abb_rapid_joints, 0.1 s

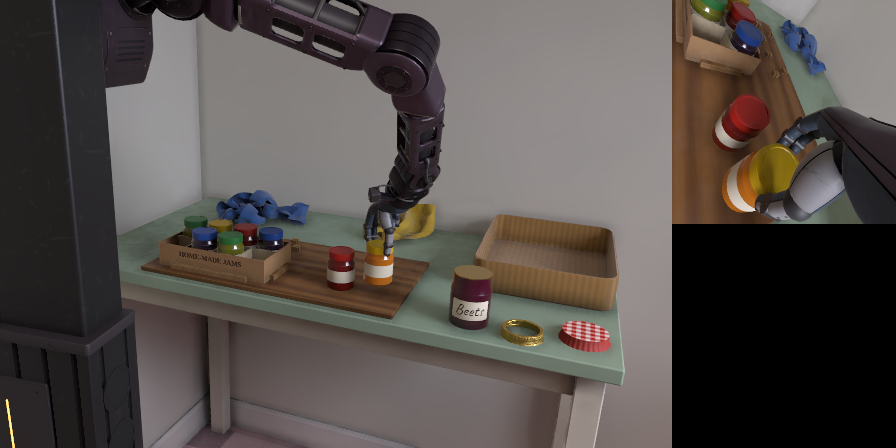R joints 23 75 -69 80 139 -22 -83, 372 -394 913, 0 0 -100, 79 62 0, 45, tips 13 10 104, 21 68 105, 5 68 105, -8 33 50, -17 33 45. Torso joints 862. Base. Camera -751 -594 1315, 92 24 -30, 26 -97 3
MoveAbsJ [23.4,75.0,-68.9,80.3,139.1,-21.6,-83.4], vmax, fine, tool0;
g_MoveTo 45.2;
Set_thumb [12.7,10.0,104.4];
Set_index [20.5,67.5,105.1];
Set_middle [5.3,68.2,105.0];
Set_ring [-8.2,33.4,50.4];
Set_little [-17.5,32.7,45.5];
Set_torso [861.7];
Set_base [0.0,0.0,0.0];

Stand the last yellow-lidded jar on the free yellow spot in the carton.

MoveAbsJ [30.9,83.1,-73.3,93.2,126.1,-20.2,-65.5], vmax, fine, tool0;
g_MoveTo 30.6;
Set_thumb [14.4,33.6,99.6];
Set_index [19.1,55.7,103.3];
Set_middle [5.3,56.4,102.0];
Set_ring [-8.2,33.5,49.2];
Set_little [-17.4,32.7,43.8];
Set_base [-0.2,-0.1,0.0];
